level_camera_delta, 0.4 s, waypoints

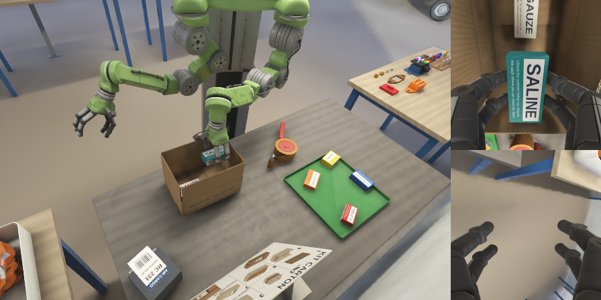R -471 709 719, -42 82 -39, -59 -58 -56, 86, tips 19 -51 147, 18 51 147, -18 51 146, -18 -51 147. L 11 728 647, 0 100 0, -49 0 87, 43, tips 18 30 146, 18 -29 146, -18 -29 146, -18 30 146. Base. Camera 910, 5 73 68, 100 -7 0

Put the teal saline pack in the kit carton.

R500501500500500500499t500500500i500500500m500500500r500500500 L500607499501501500485t500492498i500512497m500512497r500487497 B500500500
